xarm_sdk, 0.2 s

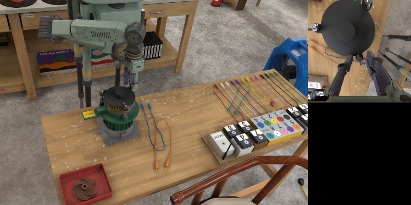R 517 -49 221, 0 0 -100, -99 -13 0, 38. Base. Camera 1357 -430 998, -62 38 -69, 41 90 13
arm.set_servo_cartesian([516.6, -48.9, 220.9, 179.9, -0.1, -82.7])
arm.set_gripper_position(271)
base.move(0.0, 0.0, 0.0)

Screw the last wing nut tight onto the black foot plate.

arm.set_servo_cartesian([517.3, -46.8, 250.9, 179.9, -0.1, -82.7])
arm.set_gripper_position(498)
base.move(0.1, 0.0, 0.0)
